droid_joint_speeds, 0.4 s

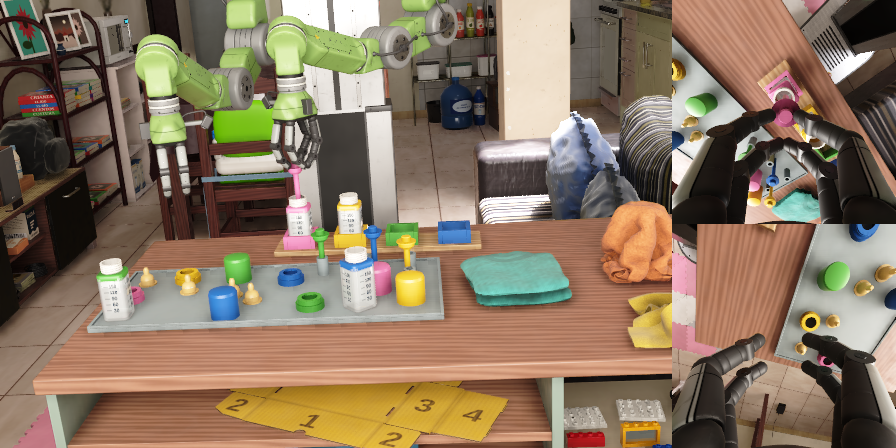R joints 16 -8 58 67 110 159 78, 483 -317 188, 0 0 -100, 96 27 0, 40, tips 19 -28 146, 18 28 146, -18 28 146, -18 -29 146. L joints -41 -22 89 40 51 -136 49, 389 -73 198, 0 0 -100, -73 69 0, 19, tips 18 18 146, 18 -17 147, -18 -6 145, -18 6 145. Torso joints 776. Base. Camera 2099 88 594, -95 -5 -30, -3 100 -8

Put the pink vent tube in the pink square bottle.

[0.00, 0.00, 0.00, 0.00, 0.00, 0.00, 0.00, 0.68, 0.000, 0.000, 0.000, 0.000, 0.000, 0.000, 0.000, 0.000, 0.000, 0.000, 0.000, 0.000, 0.00, 0.04, -0.37, 0.10, -0.26, 0.39, -0.26, 0.97, 0.000, 0.000, 0.000, 0.000, 0.000, 0.000, 0.000, 0.000, 0.000, 0.000, 0.000, 0.000, 0.000, 0.000, 0.000, 0.000]
